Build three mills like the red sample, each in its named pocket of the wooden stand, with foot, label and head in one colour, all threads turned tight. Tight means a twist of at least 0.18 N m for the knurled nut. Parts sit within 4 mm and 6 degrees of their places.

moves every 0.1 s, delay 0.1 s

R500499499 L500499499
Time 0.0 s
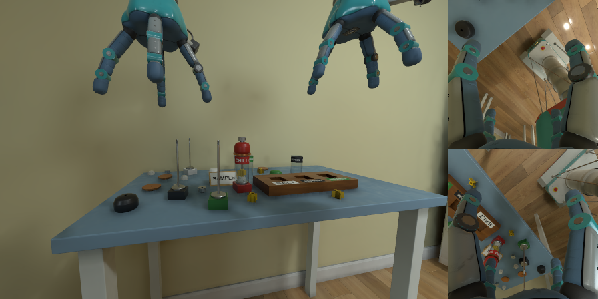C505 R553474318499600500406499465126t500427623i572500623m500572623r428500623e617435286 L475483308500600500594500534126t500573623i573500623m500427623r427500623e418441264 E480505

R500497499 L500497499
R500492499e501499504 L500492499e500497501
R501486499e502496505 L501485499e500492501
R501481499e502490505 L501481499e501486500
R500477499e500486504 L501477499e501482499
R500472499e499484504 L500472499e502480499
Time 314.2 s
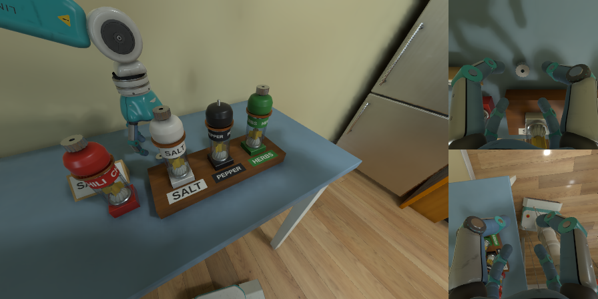C541 R588499307500600499460499408049t500469623i532500623m500532623r468500623e641441257 L456559325500600500528501596067t500540623i540500623m500460623r460500623e408477279 E487542

hold
L499505499t500496500i496500500m500504500r504500500
L499512499t500488500i488500500m500512500r512500500
L499518499
L499520499t500499500i498500500m500502500r502500500
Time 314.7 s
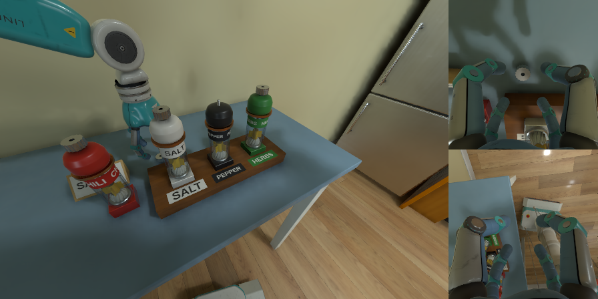C541 R588499307500600500460499408049t500469623i532500623m500532623r468500623e641441257 L456562325500600499527500596059t500536623i536500623m500463623r463500623e408480279 E487542

L500517499t500495499i492500498m500508498r508500498
L500511500t500499500i499500500m500501500r501500500
L500505500t500493498i492500498m500508498r508500498
Lt500498501i499500501m500501501r501500501
Lt500498500i497500500m500503500r504500500
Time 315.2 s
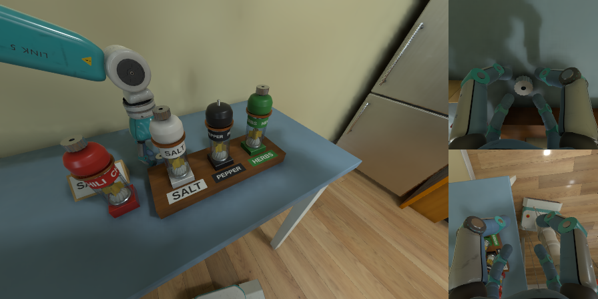C541 R588499307500600499460499408049t500469623i532500623m500532623r468500623e641441257 L456570325500600500527500596043t500528622i528500622m500472622r472500622e410485278 E487542

Lt500494499i492500498m500508498r509500498
Lt500499500i499500500m500501500r502500500
Lt500499501i500500501m500501501r501500501
Lt500492501i494500502m500506502r506500502
Lt500489501i491500501m500509501r510500501
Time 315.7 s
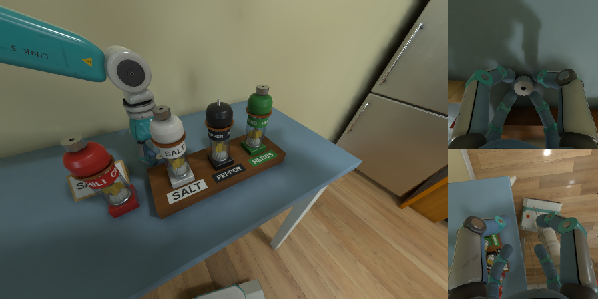C541 R588499307500600499460499408049t500469623i532500623m500532623r468500623e641441257 L456570325500600500527500596035t500524623i524500622m500477622r477500623e410485278 E487542

Lt500488500i489500500m500511500r512500500
Lt500496499i495500499m500505499r504500498
Lt500494495i490500494m500512493r511500493
Lt500488491i481500488m500520487r519500487
L501498499t500486491i479500487m500522486r522500486
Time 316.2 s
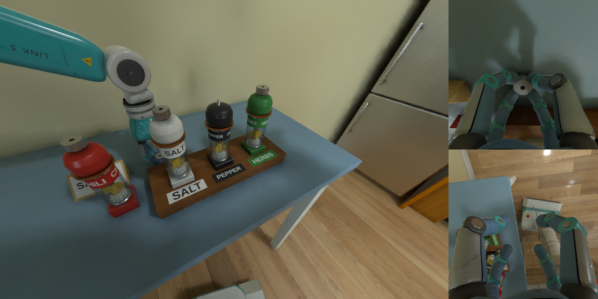C541 R588499307500600499460499408049t500469623i532500623m500532623r468500623e641441257 L456570325500600500527500596021t500517623i517500623m500482623r483500623e410485278 E487542

L501491499500499500500t500491495i487500493m500514492r515500492
L500483499500497500500m500513493r514500493
L500475500500493500500
L501470500500488500500m500514493
L502465499500484500500
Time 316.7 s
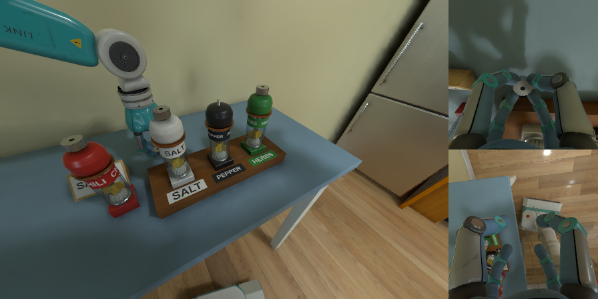C541 R588499307500600499460499408049t500469623i532500623m500532623r468500623e641441257 L456565325500600499522501598020t500516622i517500622m500483622r484500622e409481279 E487542

L503462499500482500500
L504461498500482500500
L505462498500482500500
L508462498500482500500t500490495i485500492m500516492r516500492e500474501
L510463498500481500500t500488494i482500490m500518490r518500490e503476502
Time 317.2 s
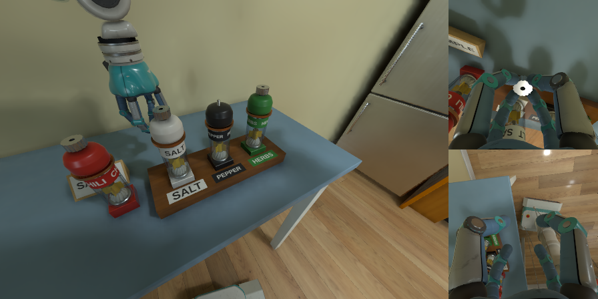C541 R588499307500600499460499408049t500469623i532500623m500532623r468500623e641441257 L458544324500600500487500599020t500516622i517500622m500483622r484500622e405470279 E487542

L512463497500481500500t500487493i480500489m500520489r520500489
L515465496500482500500t500489494i484500491m500517491r517500491
L518466495500482500500t500492496i487500494m500514494r514500493
L521469494499482500500
L526472494499482500500m500514493
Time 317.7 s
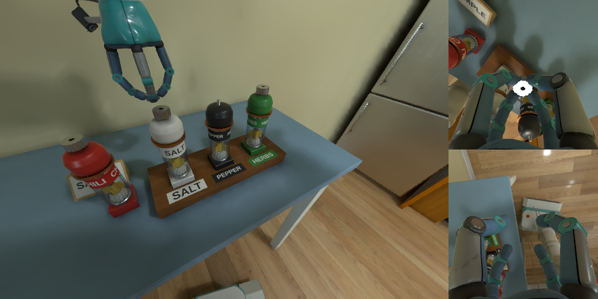C541 R588499307500600499460499408049t500469623i532500623m500532623r468500623e641441257 L466525323500600500453500589020t500516622i517500622m500483622r484500622e408458280 E487542

L529476493500482500500i487500493
L532480492500482500500
L533483492500481500500
L534486492500481500500
L535489492500482500500
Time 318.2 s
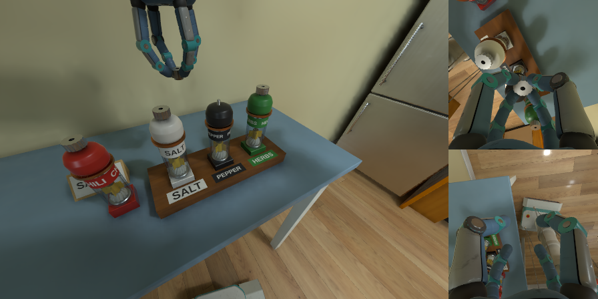C541 R588499307500600499460499408049t500469623i532500623m500532623r468500623e641441257 L482514319500600500426500568020t500516622i517500622m500483622r484500622e419451282 E487542

L534493492500483500500
L531497493500484500500
L521502495500488500500
L511506497500492500500
L504505498
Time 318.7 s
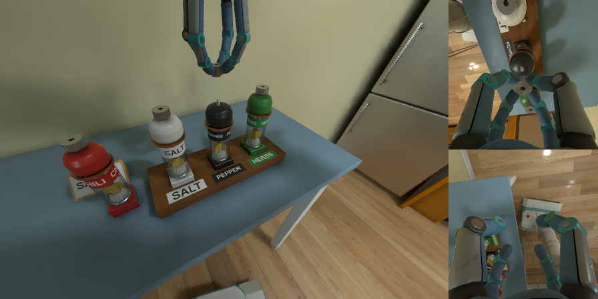C541 R588499307500600500460499408049t500469623i532500623m500532623r468500623e641441257 L497513316500600500411500545020t500516622i517500622m500483622r484500622e432449283 E487542

hold
L500499499
hold
L499500499
L499506499
L499513499500499500500
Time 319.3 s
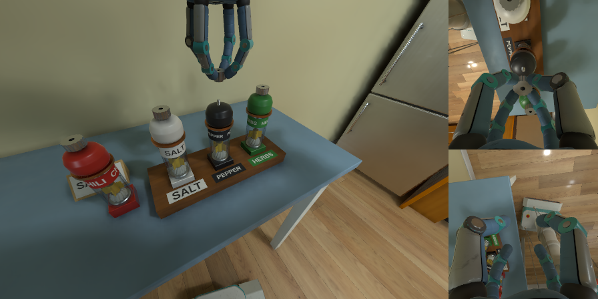C541 R588499307500600499460499408049t500469623i532500623m500532623r468500623e641441257 L498515316500600500410500543020t500516622i517500622m500483622r484500622e433450283 E487542

L499516499
L500515500
L500512499
L500507499
L500502499
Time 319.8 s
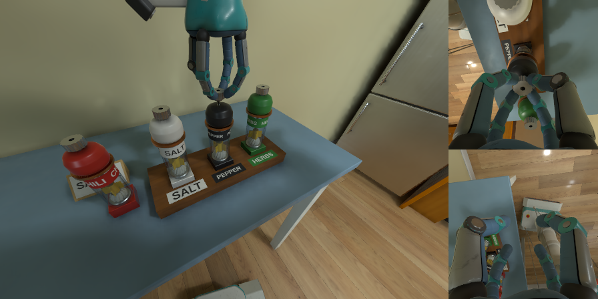C541 R588499307500600499460499408049t500469623i532500623m500532623r468500623e641441257 L497523315500600500410500543020t500516622i517500622m500483622r484500622e433454284 E487542

hold
L500499499
hold
L500499500500504500500
L500499500500523500500
L500499499501543500500
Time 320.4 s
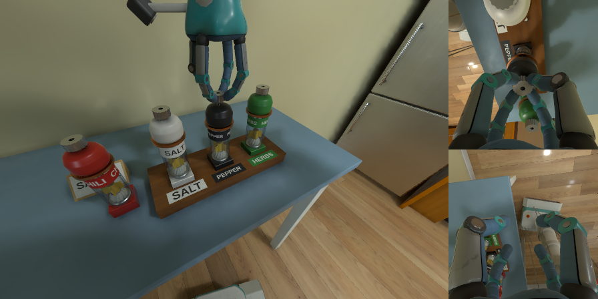C541 R588499307500600499460499408049t500469623i532500623m500532623r468500623e641441257 L497524316500600500413500548020t500516622i517500622m500483622r484500622e433455284 E487542

L500499499501552500500
L500500499500554500500t500490495i485501493m500516492r516501492
L500500499500554500500t500488494i483501491m500519490r518501490
L500499499500554500500t500487493i481501489m500521488r520501489
L500499499500554500500t500492496i487501494m500514493r514501493
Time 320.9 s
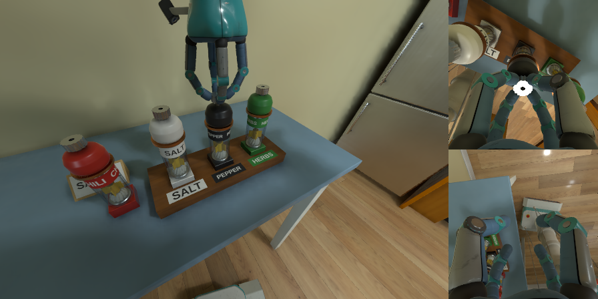C541 R588499307500600499460499408049t500469623i532500623m500532623r468500623e641441257 L497524316500600500480500598020t500516622i517500622m500483622r484500622e433457284 E487542

L500499500500555500500i487501494r514501493
L500499500500555500500r514501493
L500499499500554500500i487501494r514501493
L500499499500554500500
L500499499501555500500
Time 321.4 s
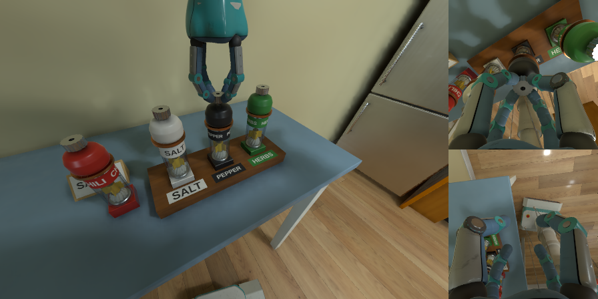C541 R588499307500600499460499408049t500469623i532500623m500532623r468500623e641441257 L497524316500600499578501562020t500516622i517500622m500483622r484500622e433459284 E487542

L500499499501555500500
L499499500500554500500
L499499500499554500500
L500499499500555500500
L500499499500555499500
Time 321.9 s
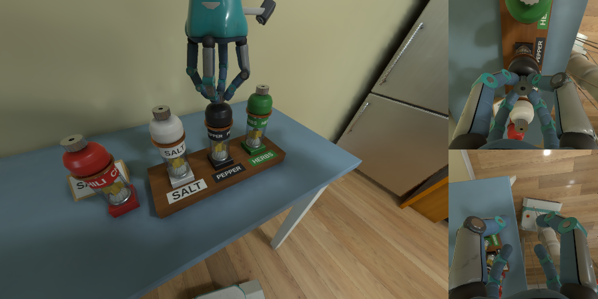C541 R588499307500600499460499408049t500469623i532500623m500532623r468500623e641441257 L497524316499600500594500466020t500516622i517500622m500483622r484500622e432461284 E487542

L500499500500554500500
L500499500500554500500
L500499499500555500500
L500499499500555500500
L500499499500554500500
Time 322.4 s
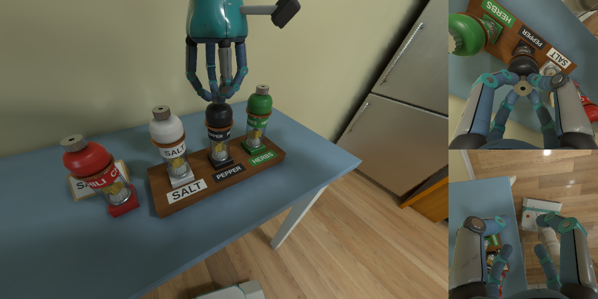C541 R588499307500600499460499408049t500469623i532500623m500532623r468500623e641441257 L497524316500600500531500405020t500516622i517500622m500483622r484500622e432462285 E487542

L500499499500554500500
L500499500500555500500i487501494r513501494
L500499500500555500500i487501494r513501494
L500499499500551500500i487501494r513501494
L500499499500532500500i487501494r514501494
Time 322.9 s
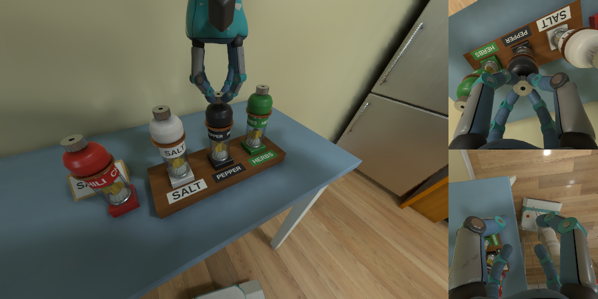C541 R588499307500600499460499408049t500469623i532500623m500532623r468500623e641441257 L497524316500600500429500429020t500516622i517500622m500483622r484500623e432463285 E487542

L500499500500512500500i487501494r514501494
Li487501494r514501493
Li487501494r514501493
Lt500493497i490501496m500511495r511501495
Lt500498499i497500499m500504499r504500499
Lt500501500i501500500m500499500r499500500
Lt500502500i502500500m500498500r498500500
L500499499500496500500t500503500i503500500m500497500r497500500
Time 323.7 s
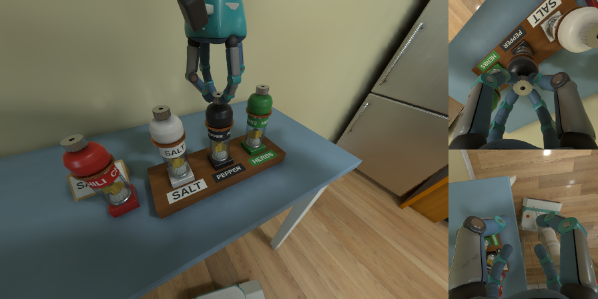C541 R588499307500600500460499408049t500469623i532500623m500532623r468500623e641441257 L497524316500600500417500444022t500517622i518500623m500482623r483500623e432463285 E487542

L500499499500477500500t500503500i503500500m500497500r496500500
L500499499500456500500m500497500r497500500
L500499500500446500500t500502500i502500500r496500500
L500498500500445500500t500502500i502500500m500498500
L500498499500445500500t500502500
